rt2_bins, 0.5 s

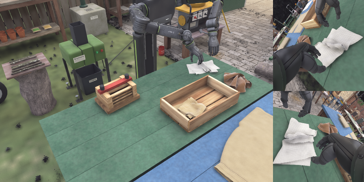R 568 -83 83, -6 -4 -100, 86 50 -7, 35, tips 12 15 104, 18 63 105, 3 63 105, -10 64 102, -24 66 92. L 553 85 83, -7 5 -100, -82 57 8, 36, tips 13 -15 105, 18 -63 105, 3 -64 105, -11 -64 103, -23 -66 92. Base. Camera 1434 -1149 858, -67 44 -60, 59 81 -6

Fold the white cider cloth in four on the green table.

0 124 127 128 128 129 119 143 128 128 128 128 128 128 128 128 128 128 128 128 128 128 128 130 129 128 128 129 139 140 128 128 128 128 128 128 128 128 128 128 128 128 128 128 128 128 128 128
